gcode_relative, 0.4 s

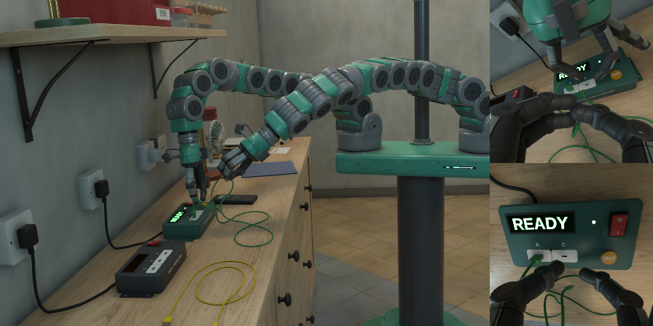R 799 -486 882, 10 11 -99, -96 -26 -12, 60, tips 0 -17 145, 12 103 128, -12 16 147. L 794 -403 941, 40 -68 -61, -88 -9 -47, 0, tips 0 7 130, 12 -3 130, -12 -2 132. Camera 1986 240 1279, -88 -42 -22, -42 91 -8

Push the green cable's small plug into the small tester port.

T1 G91 G1 X-31.9 Y5.6 Z4.3 A11.8 B2.7 C-9.1 S59.6
T2 G91 G1 X-7.1 Y9.5 Z5.5
